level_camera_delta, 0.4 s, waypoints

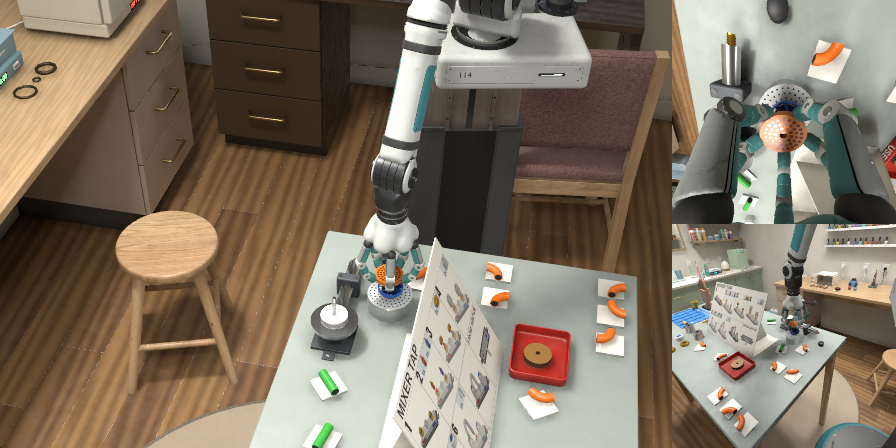R 102 1321 1411, 0 100 0, 56 0 -83, 52, tips 0 -35 147, 30 -10 147, 19 27 147, -20 27 147, -32 -11 146. Base. Camera 1419, 0 65 76, 100 0 0

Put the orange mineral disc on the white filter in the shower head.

R446451459500500500485t500508498i491504496m494491497r506491497l508503497 B500500500
